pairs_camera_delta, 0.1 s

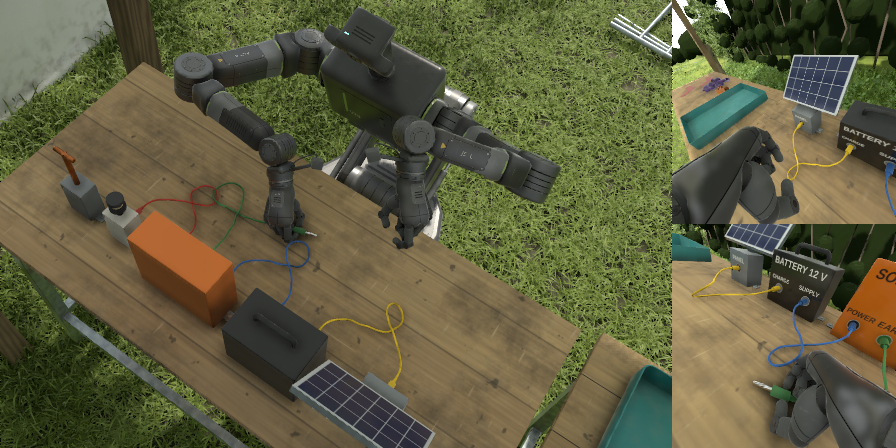R -94 21 1762, 30 57 76, -28 82 -50, 8, tips 18 30 106, 18 62 108, 6 44 74, -10 40 66, -22 39 59. L 112 24 1483, -39 60 70, -44 -79 43, 15, tips 17 -26 106, 17 -68 108, 7 -43 74, -10 -40 66, -22 -39 60. Base. Camera 1527, 6 -51 -86

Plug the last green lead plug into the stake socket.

R: position x=+1 y=+0 z=+0 grip=-4 thumb thumb_x=+0 thumb_y=+2 thumb_z=+0 index index_x=+1 index_y=-5 index_z=+0 middle middle_x=+0 middle_y=+0 middle_z=+0 ring ring_x=+0 ring_y=+1 ring_z=-1 little little_x=+1 little_y=+0 little_z=+0 | L: position x=+0 y=+0 z=+0 rotation rx=-0.1 ry=+0.0 rz=+0.0 thumb thumb_x=-1 thumb_y=+1 thumb_z=+0 index index_x=+0 index_y=+0 index_z=+0 middle middle_x=+0 middle_y=-1 middle_z=-1 ring ring_x=+0 ring_y=+0 ring_z=-1 little little_x=+0 little_y=+0 little_z=+0 | base forward=+0 left=+0 turn_left=+0.0
